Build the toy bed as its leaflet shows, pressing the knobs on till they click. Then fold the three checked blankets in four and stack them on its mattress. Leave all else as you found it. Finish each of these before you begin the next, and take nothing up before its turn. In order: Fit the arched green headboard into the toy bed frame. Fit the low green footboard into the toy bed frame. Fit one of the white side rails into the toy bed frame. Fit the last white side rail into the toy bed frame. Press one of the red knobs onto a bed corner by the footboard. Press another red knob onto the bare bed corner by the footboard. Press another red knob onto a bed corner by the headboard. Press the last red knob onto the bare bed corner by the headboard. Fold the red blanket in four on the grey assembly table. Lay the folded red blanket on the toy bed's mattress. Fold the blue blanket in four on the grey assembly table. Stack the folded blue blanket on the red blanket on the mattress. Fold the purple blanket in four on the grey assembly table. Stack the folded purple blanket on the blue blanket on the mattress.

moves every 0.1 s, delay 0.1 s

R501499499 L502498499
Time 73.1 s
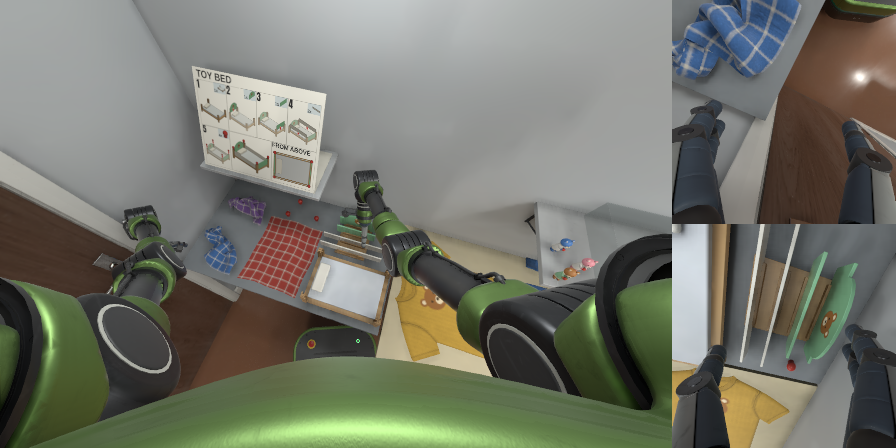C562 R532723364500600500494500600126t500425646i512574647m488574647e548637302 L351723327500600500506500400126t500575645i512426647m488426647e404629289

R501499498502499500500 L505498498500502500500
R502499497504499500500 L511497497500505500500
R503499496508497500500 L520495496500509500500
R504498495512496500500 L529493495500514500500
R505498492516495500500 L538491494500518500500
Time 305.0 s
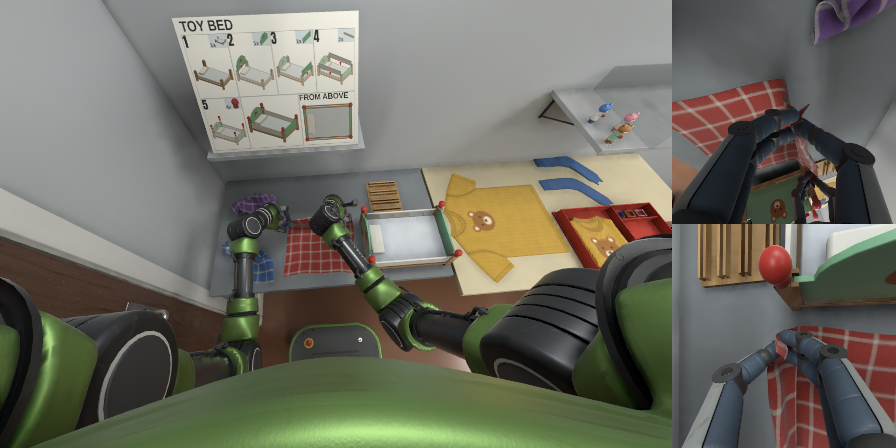C562 R511704365538588528520522404000t500492645i512504647m488504647e544655264 L456703354529593523518471594000t500519643i512507643m488507643e447657240

R503490465510497499500 L501495472510499495500
R503492465511497500500 L501497473510498495500
R503494465511497501500 L501501473511498496500
R503497465512496501500 L502505474511497496500
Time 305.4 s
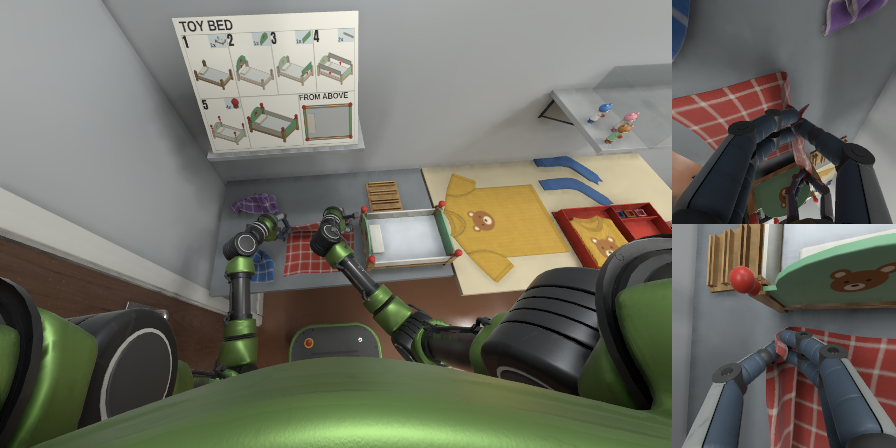C562 R512701355538584539523532408000t500492645i512504647m488504647e551657254 L456702346534588533515460590000t500519643i512507643m488507643e449656228

R503500465512496501500 L502507475511497496500
R503504466513495500500 L502509476511497496500
R503507468513495501500 L501510476511497497500
R503510469513495500500 L501510476511497497500
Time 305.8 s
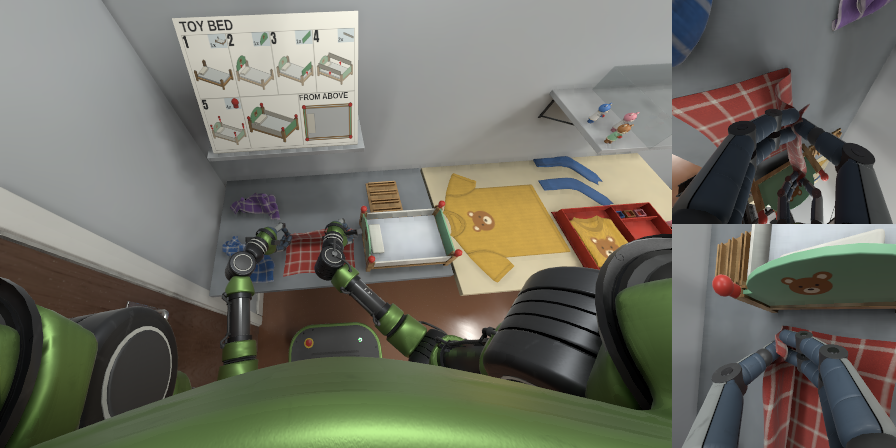C562 R513701345535578551527544414000t500492645i512504647m488504647e560657244 L457704339536582544511449585000t500519643i512507643m488507643e451654217

R503511470512496501500 L501510476510497497500
R502510473511496500500 L501509479509497497500
R502509476510497500500 L501508482508497498500
R501507481508497500500 L500506486507498498500
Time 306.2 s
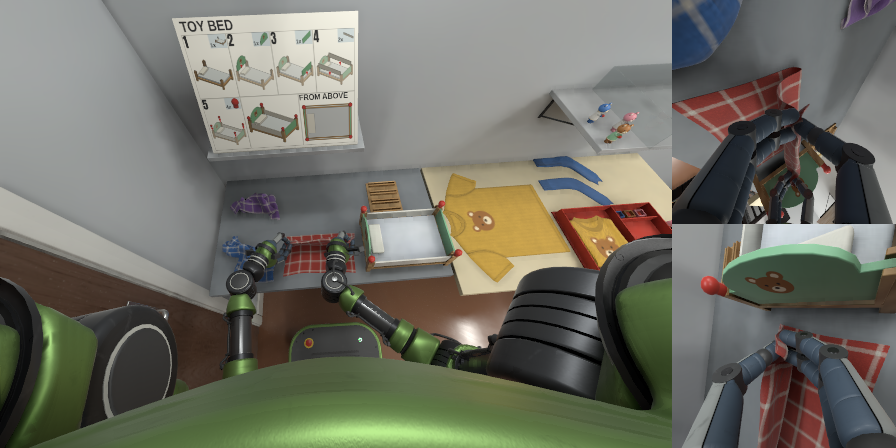C562 R513704337532571563530555422000t500492645i512504647m488504647e568656239 L457707333537576554506440580000t500519643i512507643m488507643e454651209

R501505486506498500500 L500505489506498499500
R501504491 L500503493
R501502496502499500500
hold
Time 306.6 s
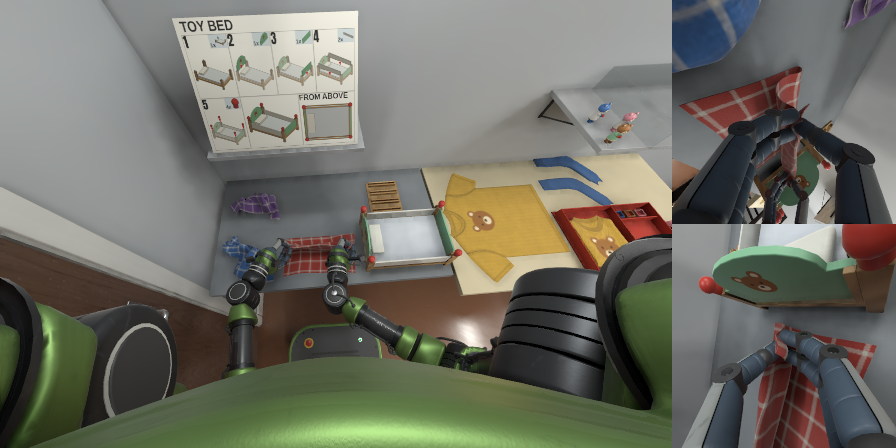C562 R514705333531567568532560426000t500492645i512504647m488504647e572655238 L457708330537572559504435576000t500519643i512507643m488507643e455650205

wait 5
R499500500
hold
hold
R500500499
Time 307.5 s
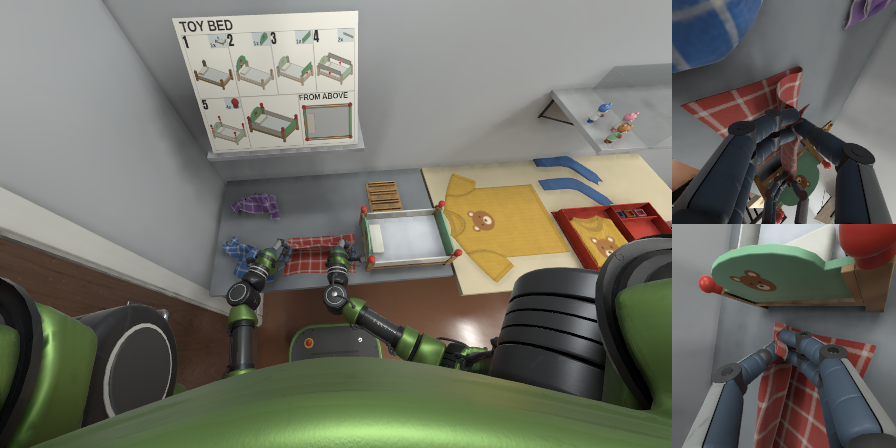C562 R513706333530567568532560427000t500492645i512504647m488504647e572655238 L457708329536572559504435576000t500519643i512507643m488507643e455650204

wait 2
R501502498500501500500 L500501497
R501504497499501501500 L500504496499501500500
R500508495498501501500 L500508493498501501500
R500511493497501501500 L500511491497501502500
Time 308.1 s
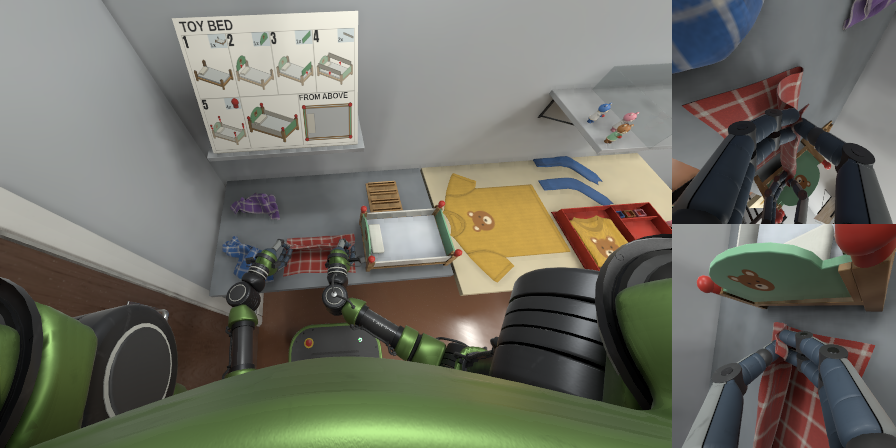C562 R514706332530567568532560427000t500492645i512504647m488504647e572655238 L457709329537572559504435576000t500519643i512507643m488507643e456649204

R500514491497502501500 L501513489497501502500
R501516490496502501500 L501515487496501502500
R501517489496502502500 L501516486496501502500
R501516489496502501500 L500516486496501503500
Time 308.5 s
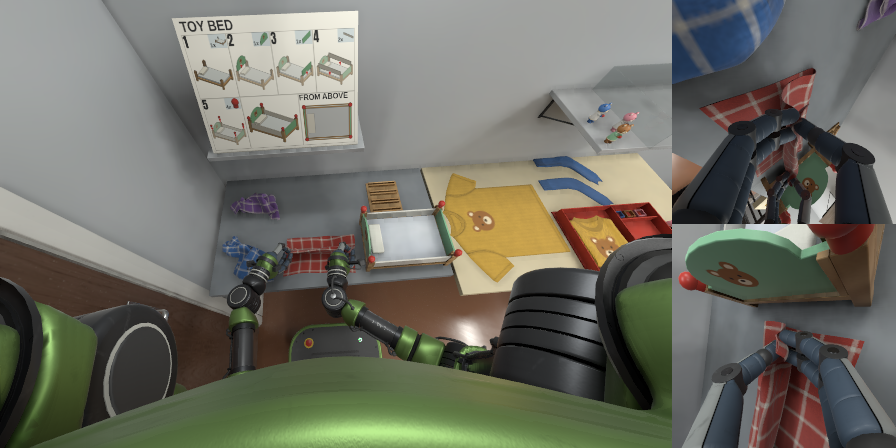C562 R514710330531569565530558424000t500492645i512504647m488504647e572655238 L457713326536574556506438578000t500519643i512507643m488507643e456649204

R501515489496502501500 L500515487497501503500
R501513491496502501500 L500513489497501502500
R501511492 L501511491497501502500
R500508494498501501500 L500508494
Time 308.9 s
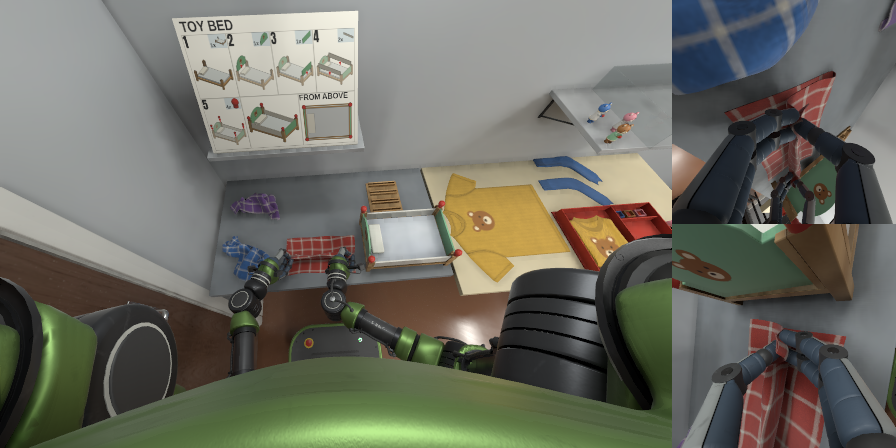C562 R514715327531572562528555421000t500492645i512504647m488504647e572656239 L457717322534577553509441580000t500519643i512507643m488507643e457649203

R500506497498501501500 L500506497498501502500
R500504499497501500500 L500504501498501502500
R500503501496501500500 L500503505497501502500
R500503502495502500500 L500502507496501502500
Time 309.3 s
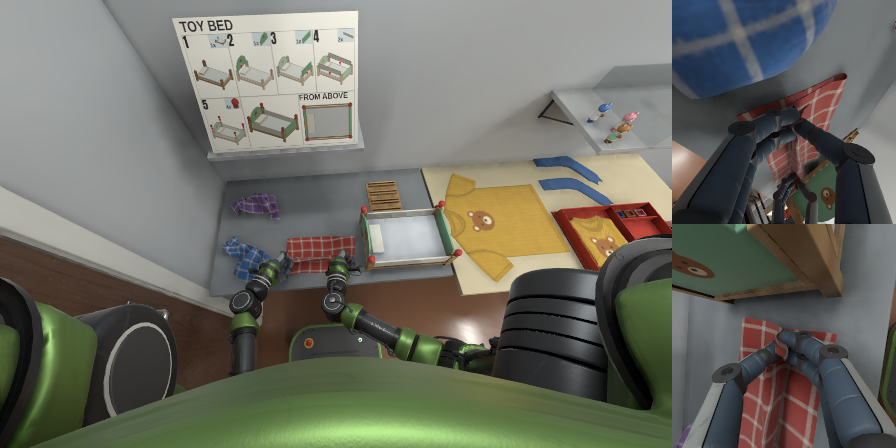C562 R514717326531574559526553420000t500492645i512504647m488504647e572656239 L457720321533579551510443582000t500519643i512507643m488507643e457649203

R500502502496502500500 L499502507496501502500
R500502502496502500500 L499501507496500502500
hold
L500500502
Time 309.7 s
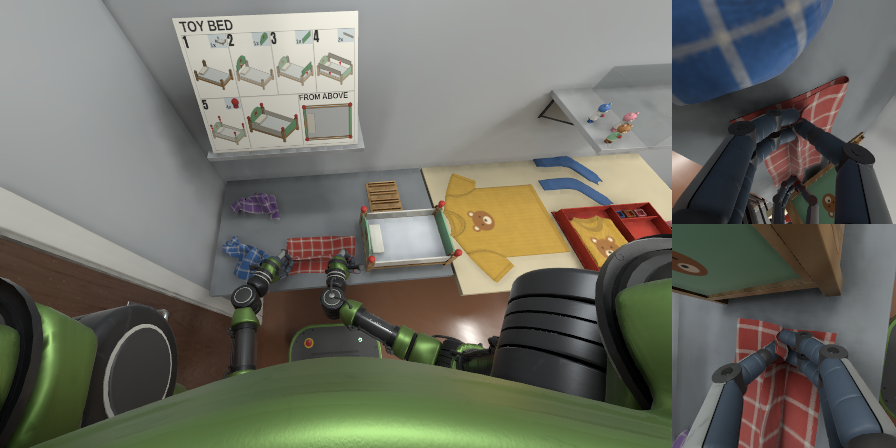C562 R514718326532577555525550417000t500492645i512504647m488504647e570656240 L457721323532582547512447584000t500519643i512507643m488507643e455650205

hold
hold
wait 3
L499501500
hold
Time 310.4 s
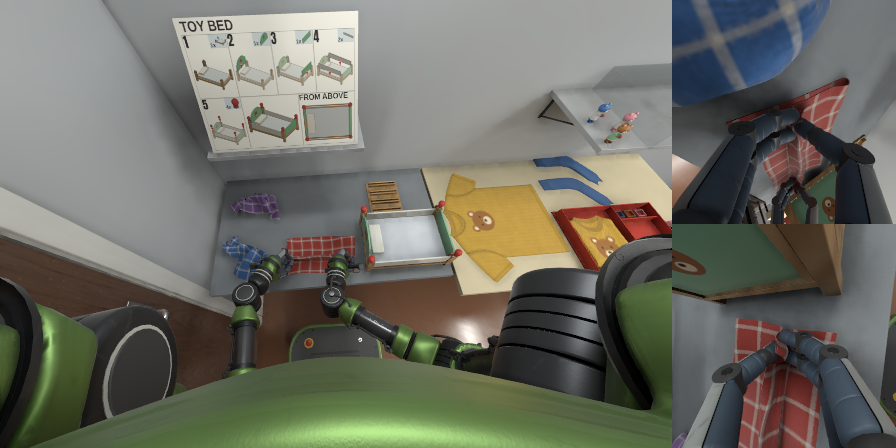C562 R514718326533577554524548416000t500492645i512504647m488504647e570656240 L457721323532583546512448585000t500519643i512507643m488507643e454650205

hold
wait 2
R500496503 L500495502
R500492507499501500500 L500491505499501501500
R499485513498501499500 L500484510498501501500
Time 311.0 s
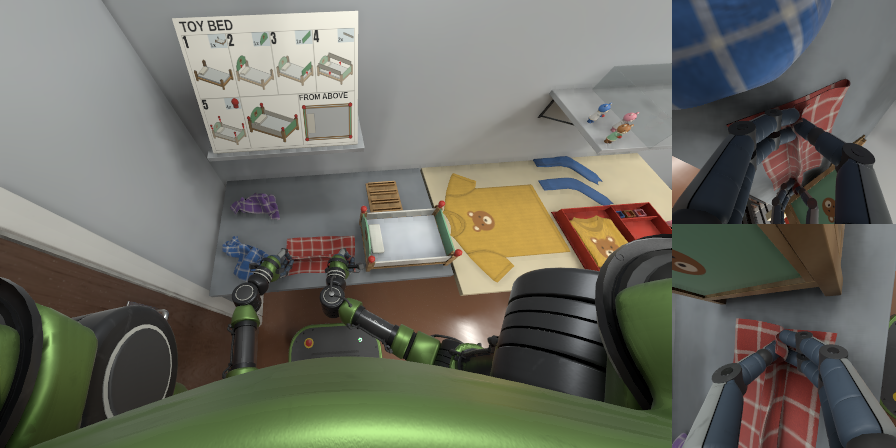C562 R514718327533577554524548416000t500492645i512504647m488504647e570656240 L457721324532583546512448585000t500519643i512507643m488507643e455650206

R499481518497501499500 L500479515497501501500
R498476523497502499500 L499474519496501501500
R498473526496502499500 L499471522495501501500
R498472529496502499500 L498470525495501501500
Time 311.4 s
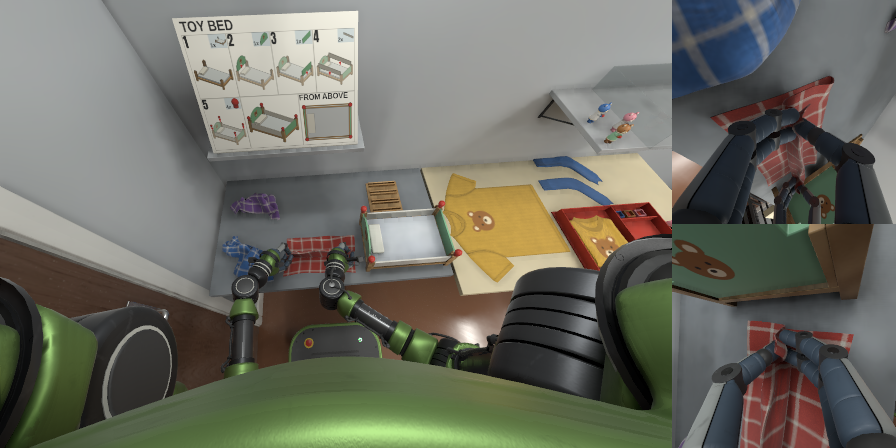C562 R513714331534579552524546414000t500492645i512504647m488504647e568656240 L457716328531584544514450586000t500519643i512507643m488507643e453651208

R498472531495502499500 L498471528494501502500
R498474533495502499500 L498474530494501502500
R498476535494503499500 L498476533494501502500
R498479537494503500500 L498479534494501502500
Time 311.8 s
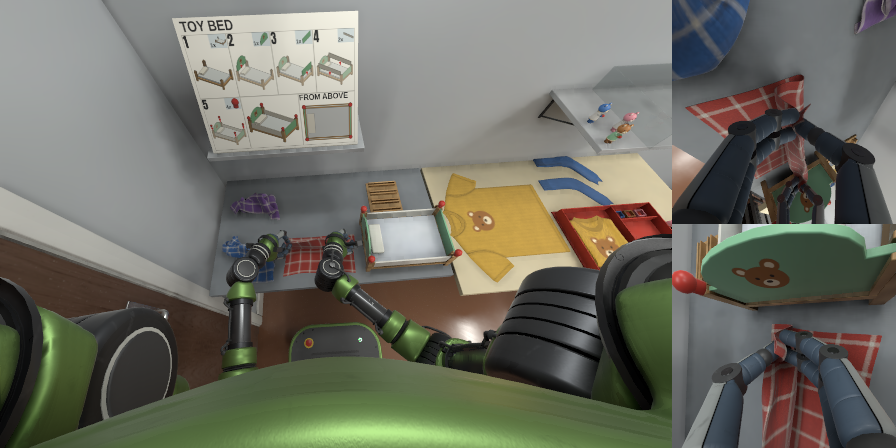C562 R513705340536581547522541412000t500492645i512504647m488504647e562657243 L456707335530587538516456588000t500519643i512507643m488507643e451653215

R498482538494503500500 L498482536493501502500
R498489538494503500500 L498489537493501502500
R498497538494503500500 L497497537493501502500
R498504535494503500500 L498504534494501502500
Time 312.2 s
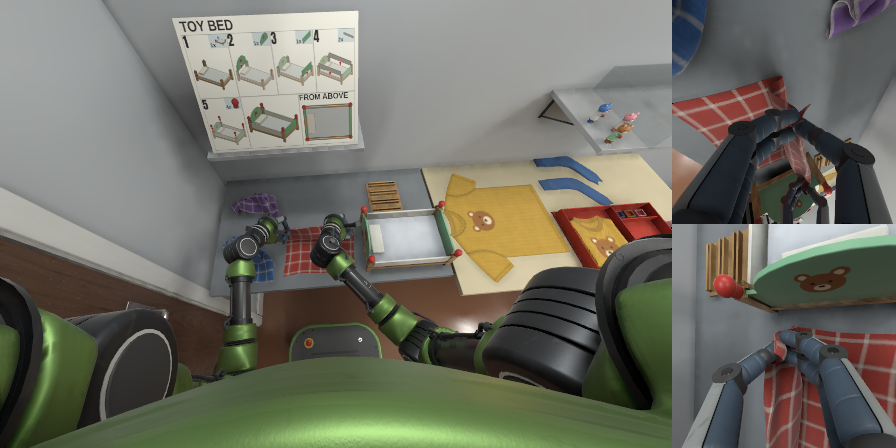C562 R512700352537584540519535408000t500492645i512504647m488504647e554657250 L455702346529590531518463591000t500519643i512507643m488507643e449656227

R498507530495502500500 L498507529495501502500
R499507523496502500500 L499507522
R500506516 L499506516498501501500
R500505507 L500505506
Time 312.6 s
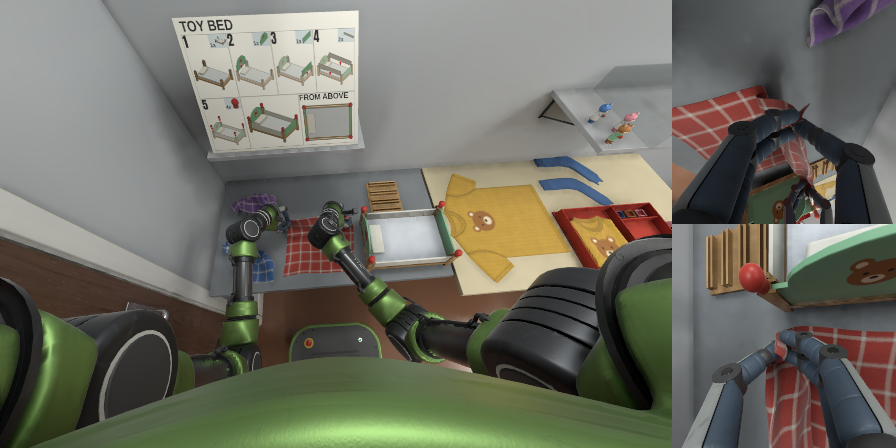C563 R511702361539586534517530406000t500492645i512504647m488504647e547656259 L455703355528593525519469593000t500519643i512507643m488507643e447657239

R501505498501499500500 L500504498501500500500
R501505489502499500500 L501505489503499499500
R502506482504498500500 L501506482504499499500
R502507478505498500500 L501508477505499499500
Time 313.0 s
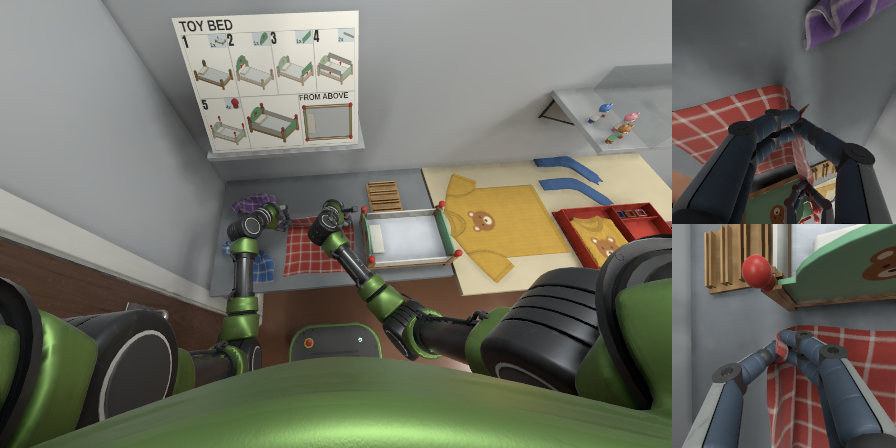C563 R511703362539586534517529406000t500492645i512504647m488504647e547656260 L455705357528593525520469593000t500519643i512507643m488507643e447657240

R503509474505497500500 L501509475506499499500
R502510473505497500500 L501510473506499498500
R502511472505497500500 L501511473506499498500
R502512473505498500500 L501511473505499498500
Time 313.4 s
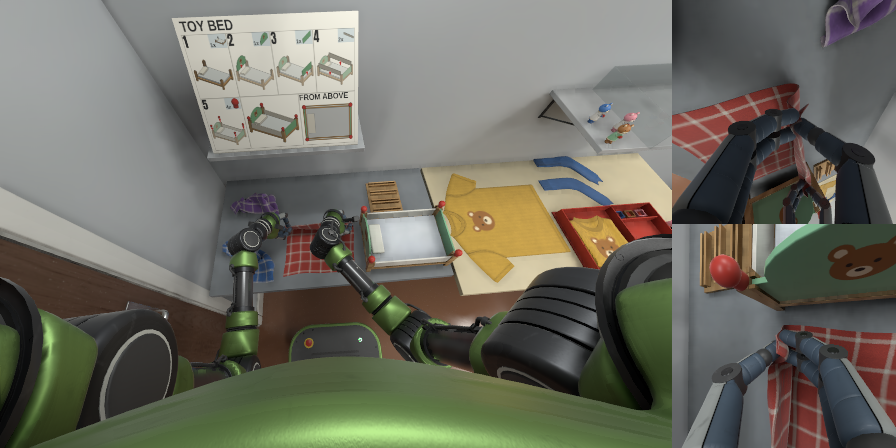C562 R512706356538584539519534408000t500492645i512504647m488504647e551657254 L455708350529591531518463591000t500519643i512507643m488507643e448657231

R503512473505498500500 L501512473505499499500
R502512474505498500500 L502513473504499499500
R503513473504498500500 L502513473504499499500
R502513474504498500500 L502514473504499499500
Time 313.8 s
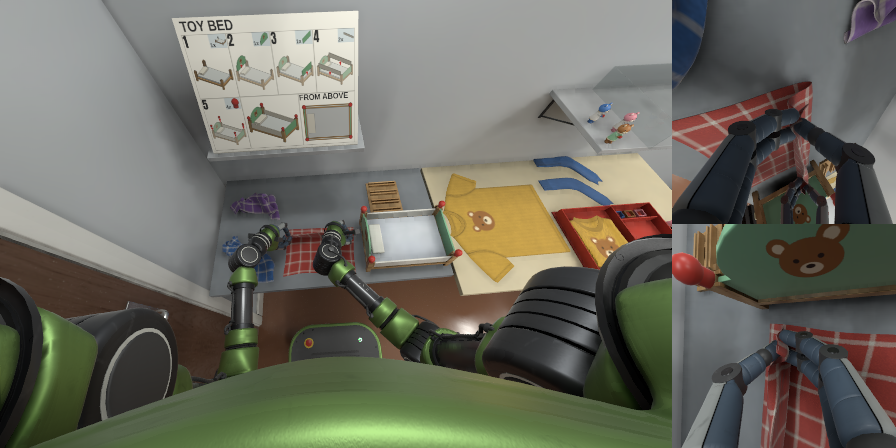C562 R512710348537582544521539410000t500492645i512504647m488504647e556657248 L455712342530588536517458589000t500519643i512507643m488507643e450655222

R502513473504498500500 L502514474504499498500
R503514474504499500500 L502514474504499499500
R502514474503499500500 L501513475503499499500
R503513477503499500500 L501512476503499499500
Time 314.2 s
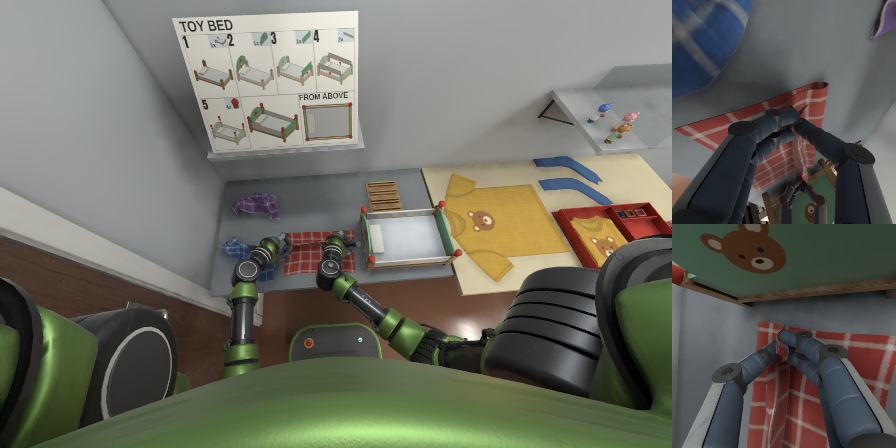C562 R513714340536580548523543413000t500492645i512504647m488504647e561657244 L456716335531586540515454588000t500519643i512507643m488507643e451654215

R502511480 L501511480
R502509484 L501509484
R501507487501500500500 L501507488501500500500
L501504492501500500500
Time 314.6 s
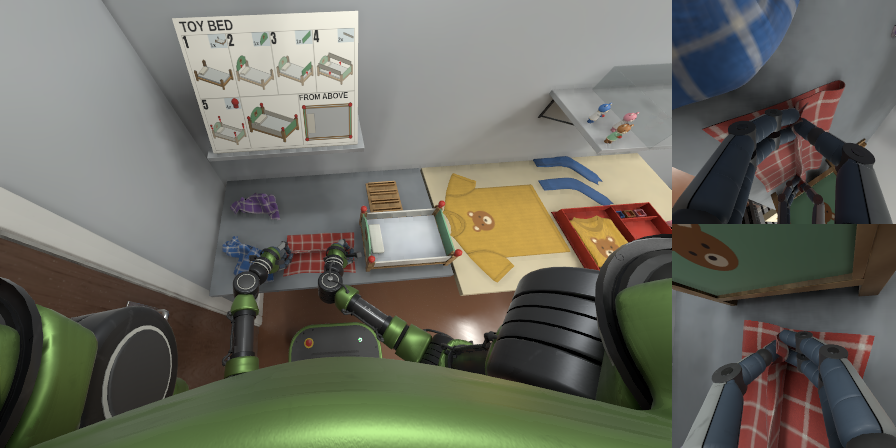C562 R513717334535579551524545414000t500492645i512504647m488504647e565657242 L456719328531585542514452586000t500519643i512507643m488507643e453652210

hold
hold
L500500499
hold
